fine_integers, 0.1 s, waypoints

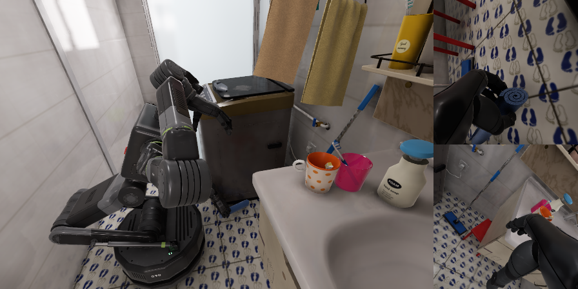R 355 -226 944, 0 0 -100, 100 0 0, 96, tips 15 -12 123, 21 106 124, 4 106 125, -13 107 122, -28 104 102. L 410 128 104, 21 33 -92, -36 90 24, 36, tips 15 -25 123, 21 -76 125, 5 -75 125, -12 -72 121, -28 -75 110. Camera 308 -815 1251, 9 85 -52, 98 -16 -8
35525,-22596,94375,-22215,-22171,52,9600,1496,-1204,12306,2112,10565,12424,395,10633,12532,-1254,10668,12163,-2815,10435,10223,40980,12787,10429,-4826,27975,4292,3601,1466,-2491,12315,2132,-7643,12504,466,-7541,12509,-1211,-7212,12145,-2771,-7500,10950

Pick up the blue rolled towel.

35557,-22570,94361,-22205,-22219,20,9600,1492,-1200,12307,2112,10562,12425,393,10631,12533,-1256,10666,12164,-2816,10434,10224,40629,12809,11775,-4780,27925,4389,2198,1797,-5890,10982,2039,-5455,11944,475,-6380,12122,-1215,-6686,12029,-2768,-7567,10949
